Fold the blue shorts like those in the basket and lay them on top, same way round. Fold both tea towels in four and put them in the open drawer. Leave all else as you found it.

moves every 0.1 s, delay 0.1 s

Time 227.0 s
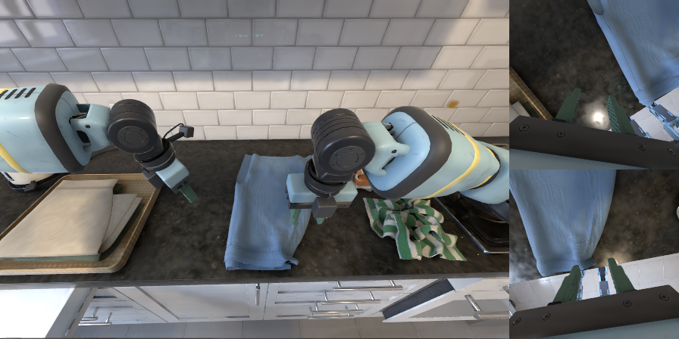C542 R530592309499600509600500508047e605553294 L459594330515598514567500426045e384530285 E500542

R498506498502482501500 L513507489500509500500
R497506498502482501500 L513507489500509500500
R496507498502482501500 L512507489501510500500
R496508498502482501500 L512507489501510500500
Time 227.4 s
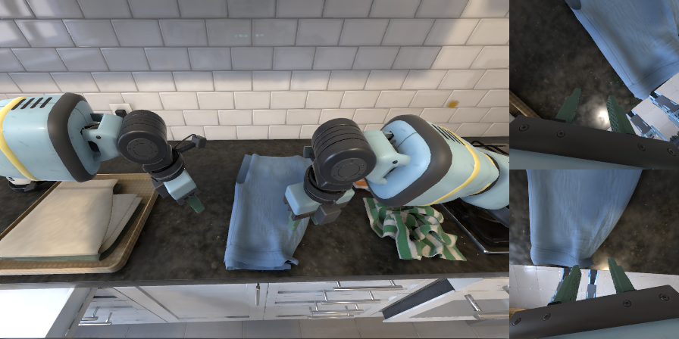C542 R529595308495599511594501534047e606555293 L464598325517598513556501417045e385531288 E500542

R496507497501482501500 L512507488500509500500
R495507497501482501500 L512507488500509500500
R494508497502482501500 L512507488501509500500e507499505
R494509496502482501500 L512508487501509500500
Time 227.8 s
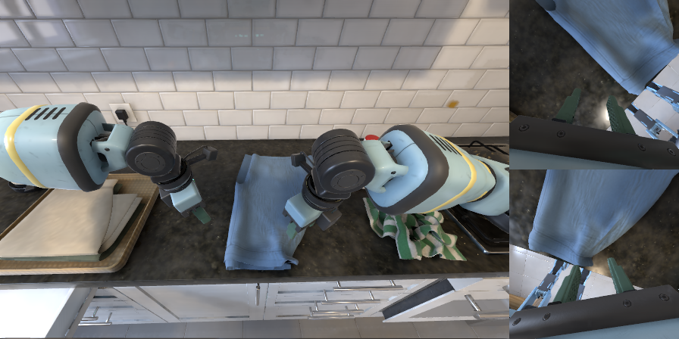C542 R526598307491599511581501559047e606557292 L470601320518598511544502410045e388531290 E500542

R494509495502482500500 L512508488501509500500
R494509496502482501500e500502500 L512507488500510500500
R493509496501482501500e500502500 L512507488500510500500
R493509495501482501500 L512508487501509500500
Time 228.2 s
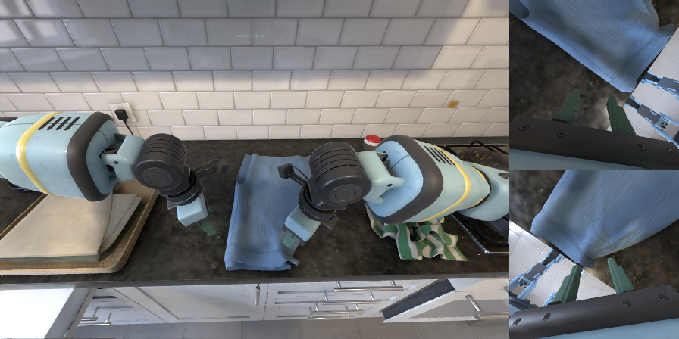C542 R524602305487599511562499579047e606559292 L475604314520598509531502405045e391532292 E500542

R492509495502482501500 L511508487501509500500
R492510495502482501500 L511509486500509500500
R493510495502482501500 L511508487500510500500
R493510494501482501500 L511508487501510500500
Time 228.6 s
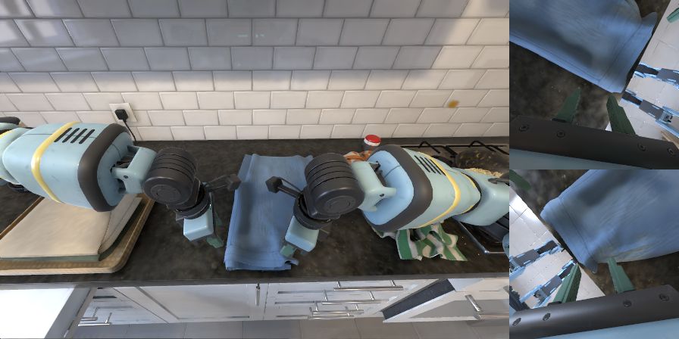C542 R520606303483598509538497593047e606562292 L480607308520598507517503401045e395534294 E500542

R492511494501482501500 L512508487501509500500
R492511495502483501500 L512508486500509501500
R492511495502483501500 L511509486500509501500
R492510494502483501500 L510508487501509500500e510501505
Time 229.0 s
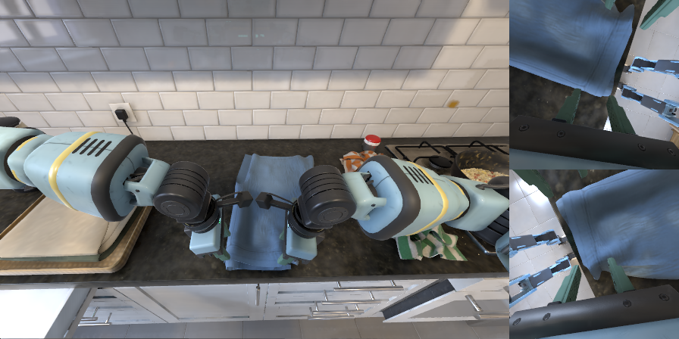C542 R517611300480598507512496599047e604565292 L485611302520598505503504400045e399536297 E500542

R495506496501489500500 L506505492
L502501498500502500500
hold
R500500500
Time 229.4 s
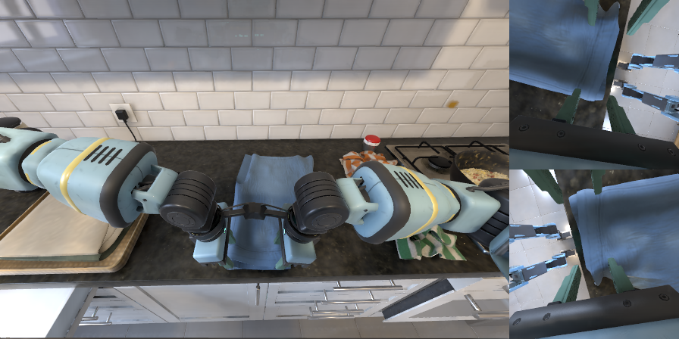C542 R516613300480598506502495600047e603565293 L486613301521598504497505400045e401536299 E500542

hold
hold
R501500500
hold
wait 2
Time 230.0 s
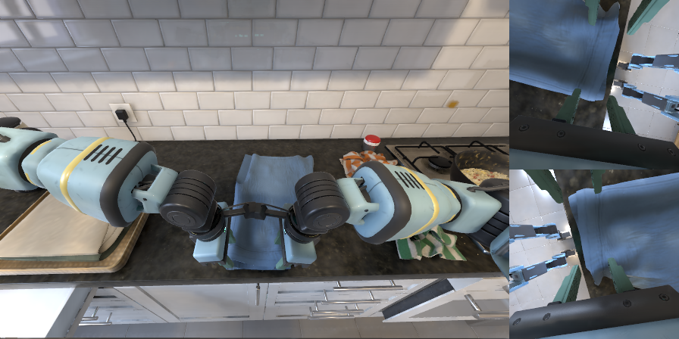C542 R516613300480598506502495600047e603565293 L486613301521598504498505400045e401536299 E500542

R500507502 L502508499500500500503
R499515503499500501503 L504515498499500500504
R499517502 L504517498
R500515501499500501500 L503514499499499499500
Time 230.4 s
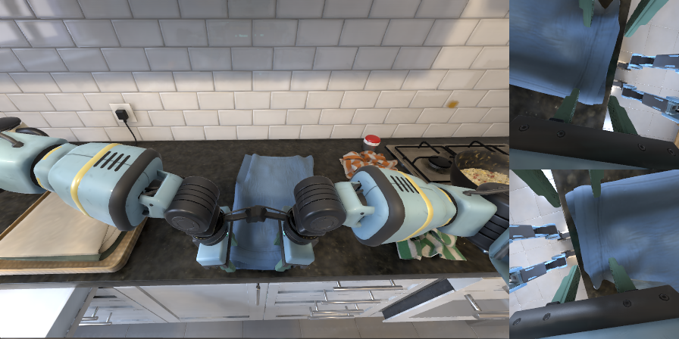C542 R516618301479598505502496600050e603568292 L487618300521598503498504400049e403540300 E500542

R500512500 L502513499
R499511500 L500511499500500500500
R499509500 L500510500
R500509500 L500509500
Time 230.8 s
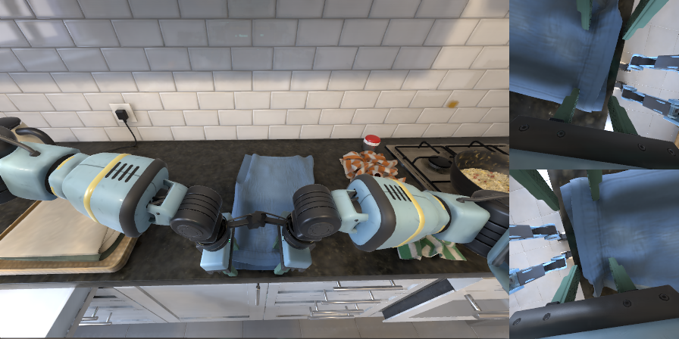C542 R515622301478598504502496600050e604571291 L488623300521598503498504400049e404543300 E500542

R501508500 L500508500
R500506500 L500507500
hold
hold
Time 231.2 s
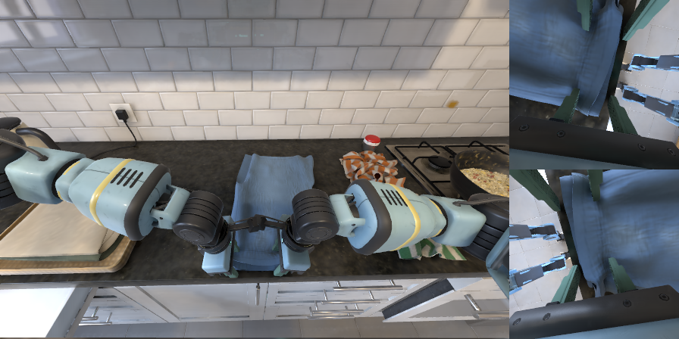C542 R515625301478598504502496600050e604572291 L488625300521598504498504400049e404545301 E500542

hold
R500502502499500500494 L499503501499500500495
R500502503499500500489 L499504502499500500489
R500502503 L500504503
R500502502500499500492 L500504501499500501492
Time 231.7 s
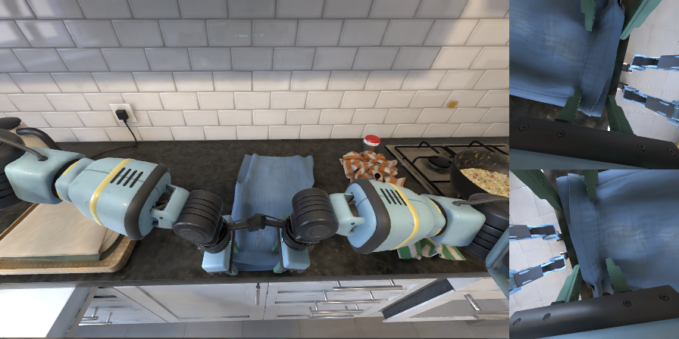C542 R515625302478598504502496600039e604572291 L488625301522598504498504400038e404545301 E500542

R500502502 L500504502
R500502502499500500495 L499504501499500500495
R500502503 L499505502
R500503502499500500494 L499505502499500500493
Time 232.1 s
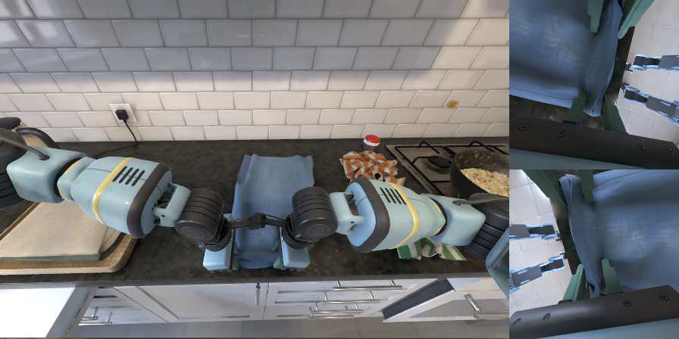C542 R515625303478598504502496600026e604572291 L488625302521598504498505400027e404545301 E500542

R500503503 L499505502
R500503503499500499493 L499505502498500500493
R500503503 L499506503e501500501
R500503503500500500493e500498502 L499506502499500501493
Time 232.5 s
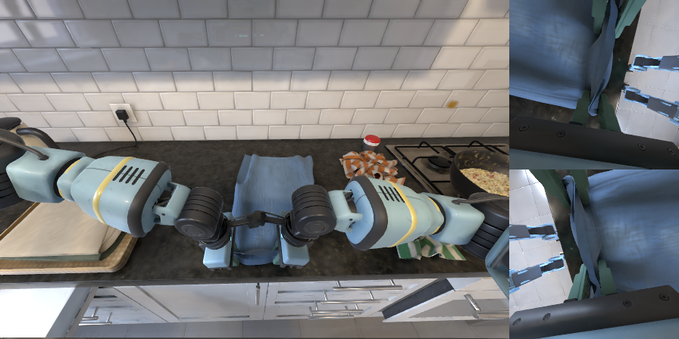C542 R515625304479598504502496600016e603572291 L488625303522598504498504400016e404544301 E500542

R501503504 L499506503
R501504504500500500493 L499506503
R501504504500500499493 L499507503
R501504504499500499494 L499507503499500500494
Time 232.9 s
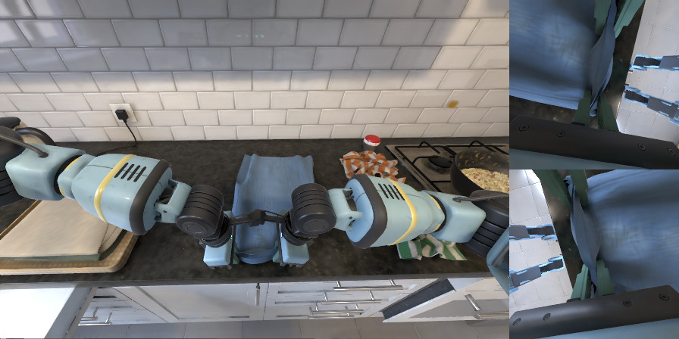C542 R515624304478597504502496600011e603571292 L488624304521598504498504400012e405544301 E500542

R501504505499501500495 L499507504
R501505505500501500495 L498507504499499500495
R502505504500500499500 L498507503499499501495
hold
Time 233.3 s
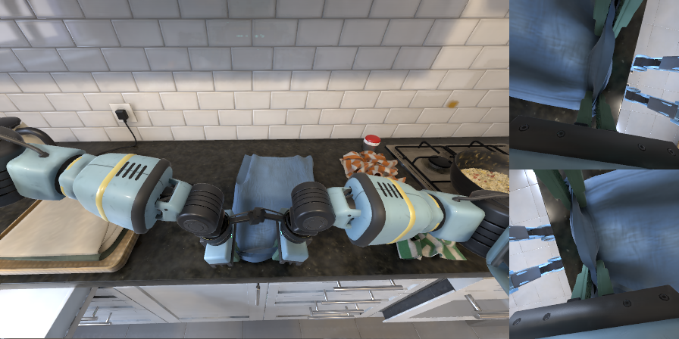C542 R515624305478597504502496600010e603571292 L488624304522598503498504400008e405544301 E500542

hold
L498507502500500500500
hold
hold
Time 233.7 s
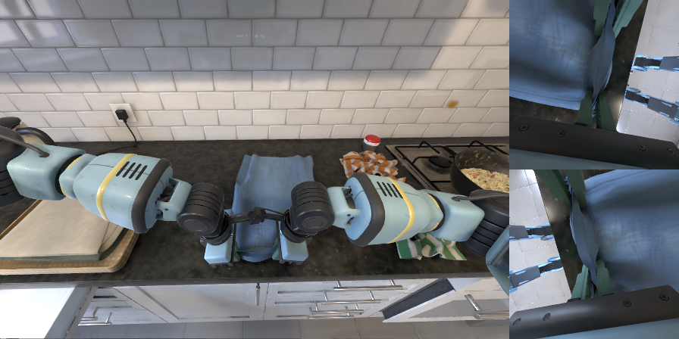C542 R515624305478597504502496600010e603571292 L488624305522598504498504400008e405544301 E500542

R502500496 L497502496
R503495489499501499500 L496497490499500501500
R503493486499501498495 L496494487
R502492485 L496492485499500502500
